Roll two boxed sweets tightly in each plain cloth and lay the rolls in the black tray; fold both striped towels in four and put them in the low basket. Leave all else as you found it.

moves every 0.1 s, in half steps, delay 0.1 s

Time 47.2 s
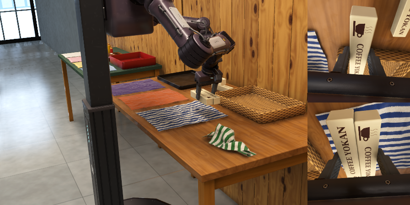C518 R548620650488594532406500465063e529551559 L570620728515594469591499542032e488536759

hold
B501501501
B501503503
B502505504
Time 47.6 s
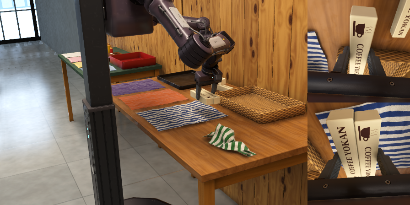C518 R548620651488594532406500465063e529551560 L570620728515594470591499542032e488536759

B503506504
B503507504
B503508505
B503509506
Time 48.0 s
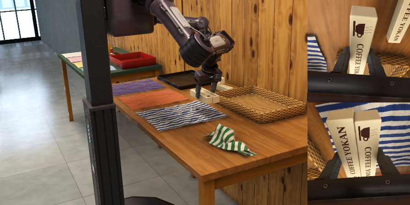C518 R548620655488594532407500464063e531551563 L569620733515594470590499543032e487536762

B504509506
B504509506
B504510506
B503509506
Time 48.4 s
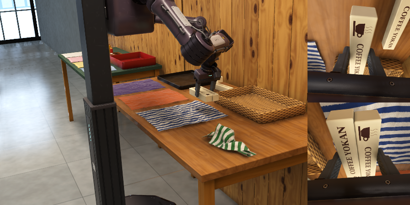C518 R548620661487594531408500462063e532551569 L567620739516594470590499544032e485536767

B503509506
B503508505
B503507504
B503505504
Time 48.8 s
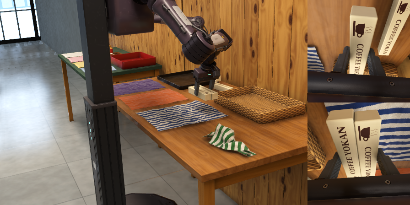C518 R548620667487594531408500460063e533551575 L565620746516594470589499546032e483536772

B502505504
B501504502
B501502501
hold
